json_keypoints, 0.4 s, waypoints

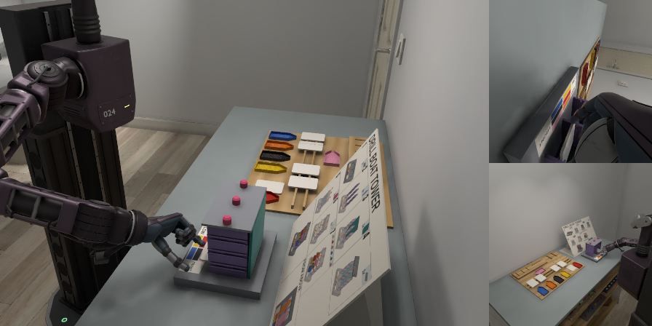R 562 -234 870, 79 21 -57, -26 97 0, 42, tips 12 2 104, 13 77 105, 5 37 62, -8 34 54, -18 33 49. Base. Camera 996 -731 1419, -47 74 -47, 84 54 1
{"arm": {"points": [467.2, -259.4, 938.9, 570.2, -264.4, 870.1, 554.3, -204.4, 870.0], "thumb": [12.5, 2.0, 104.4], "index": [12.5, 76.8, 105.1], "middle": [5.3, 36.6, 62.1], "ring": [-8.1, 34.1, 54.1], "little": [-17.7, 32.7, 49.2]}, "base": [0.0, 0.0, 0.000]}

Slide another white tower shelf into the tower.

{"arm": {"points": [488.2, -256.2, 938.2, 591.0, -263.1, 869.2, 576.4, -202.9, 869.3], "thumb": [12.3, 2.1, 104.5], "index": [12.6, 77.0, 105.1], "middle": [5.4, 36.7, 61.6], "ring": [-8.1, 34.1, 54.8], "little": [-17.5, 32.7, 49.2]}, "base": [-0.1, 0.1, 0.000]}
